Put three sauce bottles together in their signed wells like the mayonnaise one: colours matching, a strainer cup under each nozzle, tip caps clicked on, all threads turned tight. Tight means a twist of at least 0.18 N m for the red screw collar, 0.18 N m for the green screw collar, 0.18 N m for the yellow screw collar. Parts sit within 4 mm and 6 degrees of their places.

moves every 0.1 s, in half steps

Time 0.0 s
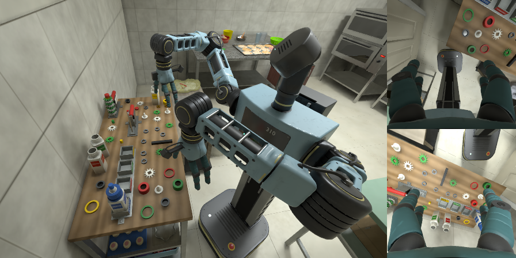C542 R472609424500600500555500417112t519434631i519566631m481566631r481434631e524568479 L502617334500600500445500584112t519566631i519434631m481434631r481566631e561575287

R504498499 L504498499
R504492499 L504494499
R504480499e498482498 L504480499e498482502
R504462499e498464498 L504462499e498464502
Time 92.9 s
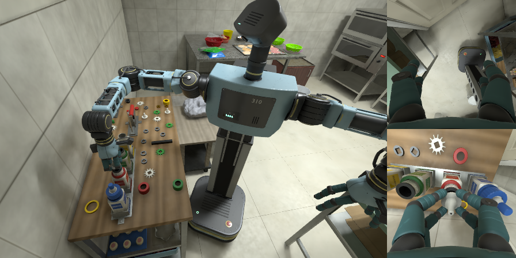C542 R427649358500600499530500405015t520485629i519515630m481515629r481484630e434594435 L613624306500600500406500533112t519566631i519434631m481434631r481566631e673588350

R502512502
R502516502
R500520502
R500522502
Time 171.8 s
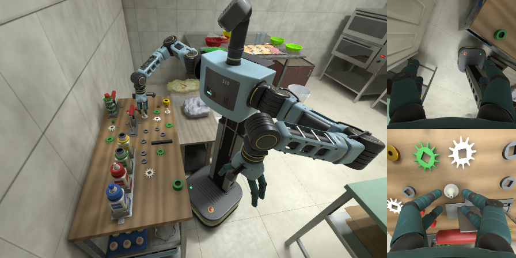C542 R424678491500600500510500401033t518476631i519524630m481524630r481476630e470590542 L542624325500600500435500576112t519566631i519434631m481434631r481566631e615588333

R502546500t500505499i500492499m500492499r500508499
R502554500t500500501i500501501m500501501r500499501
R502556500i500501501m500501501r500499501
R502548502t500498501
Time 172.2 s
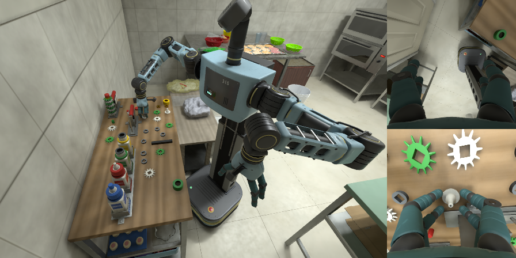C542 R424687490500600500510500401031t518476631i519523631m481523631r481477631e467591540 L541624325500600500435500576112t519566631i519434631m481434631r481566631e615588333

R502536502
R502522502
R502512502
hold
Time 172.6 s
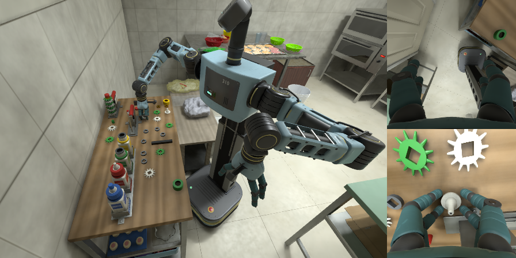C542 R424690490500600500510500401031t518476631i519524631m481524631r481477631e465592538 L542624325500600500435500576112t519566631i519434631m481434631r481566631e615588333

Rr500499500
hold
Ri500501500
Rt501499500m500501500
Rr500499500
Rt500512500i500489500m500489500r500511500
Rt500506499i500491498m500492498r500509498
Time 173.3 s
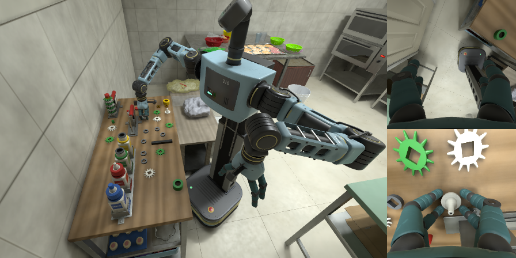C542 R424690490500600500510500401029t519477631i519523631m481522631r481477631e465592538 L542624325500600500435500576112t519566631i519434631m481434631r481566631e615588333

R502504500498498500500t500512496i500482494m500482494r500518494
Rt500516493i500476489m500476489r500524489
Ri500478491m500479491r500522490
R502500500i500480491
R502494500500500500500
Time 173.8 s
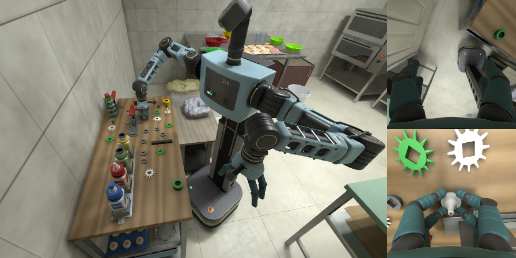C542 R424691490500600500511500401015t519484629i519515630m481515629r481484630e465592538 L542624325500600500435500576112t519566631i519434631m481434631r481566631e615588333

R502480500500502500500
R503456493
R505424483500500500500e523494516
R511402461500494500500e521498513
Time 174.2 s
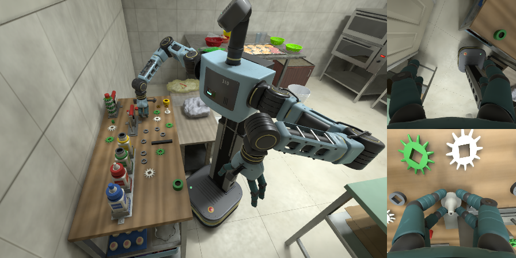C542 R424685489500600500511500401015t519484629i519515630m481515629r481484630e467591540 L541624325500600500435500576112t519566631i519434631m481434631r481566631e615588333

R515392438500486500500e507502505
R521394413500478500500
R525402394500476500500
R528410383500474498500
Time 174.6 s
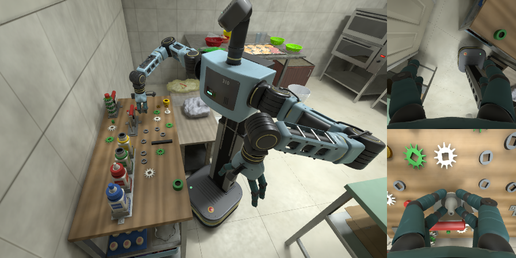C542 R427669477499600500520500402015t519484629i519515630m481515629r481484630e466591539 L542624325500600500435500576112t519566631i519434631m481434631r481566631e615588333

R530416377500474498500
R530418375500474500500
R532420372500474500500
R527424371500474500500
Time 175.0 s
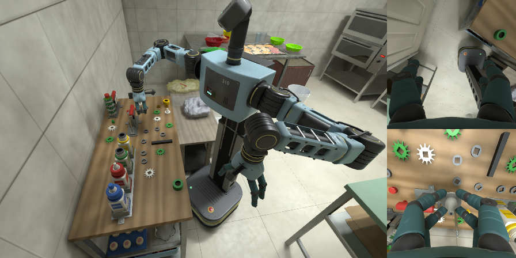C542 R431656458500600500533500406015t519484629i519515630m481515629r481484630e454592530 L541624325500600500435500576112t519566631i519434631m481434631r481566631e615588333

R522432366500474500500
R513444361498474498500e421492378
R504458357498474498500e431488366 Le500498500
R494474355498476500500e442490360
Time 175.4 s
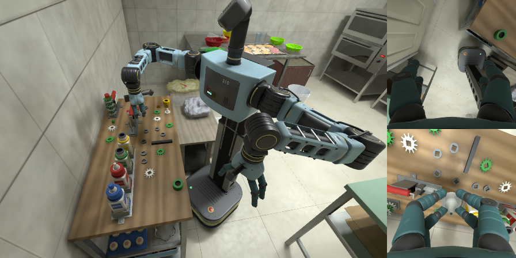C542 R433646436500600501546500411015t519484629i519515630m481515629r481484630e442591511 L541624325500600500435500576112t519566631i519434631m481434631r481566631e615588333

R484490355498476500500e454496358
R476502354498476500500e468500355
R469512353498474500500e481502353
R468516355498474502500e492506353
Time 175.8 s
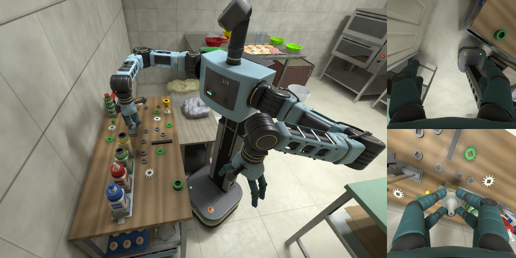C542 R431645415501600501556500417015t519484629i519515630m481515629r481484630e435591488 L542624325500600500435500576112t519566631i519434631m481434631r481566631e615588333

R467518362498474502500e504506357
R471516373496476503500
R474514393496476503500
R479512418496474503500t499512496i501480491r501521491
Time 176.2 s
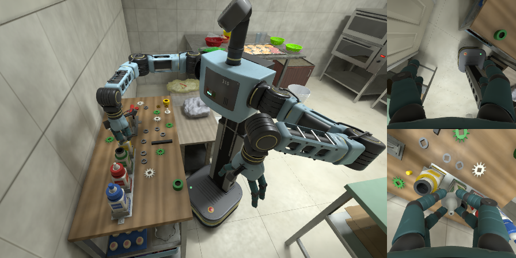C542 R425648391501600501569500427015t519484629i519515630m481515629r481484630e437592466 L542624324500600500435500576112t519566631i519434631m481434631r481566631e615588333

R484508446498474502500
R488506470498478502500
R493504485
hold
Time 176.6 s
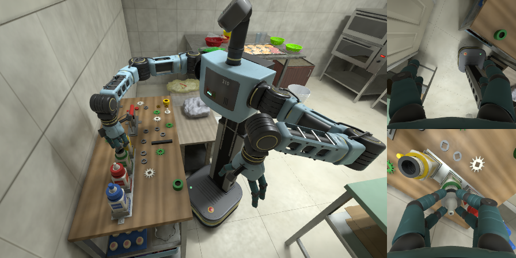C542 R423649383500600501577500436015t519484630i519515630m481515629r481484630e439592458 L542624324500600500435500576112t519566631i519434631m481434631r481566631e615588333

hold
hold
R499498504498500500500
hold
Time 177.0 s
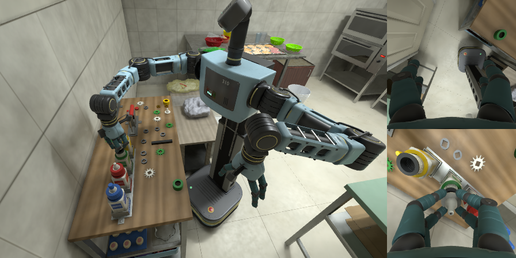C542 R423649382500600500578500437015t519484630i519515630m481515629r481484630e439593458 L542624324500600500435500576112t519566631i519434631m481434631r481566631e615588333

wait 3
Ri501480491m501481491r501521490
R501500504
R499500506
Ri501480491m501481491r501521490
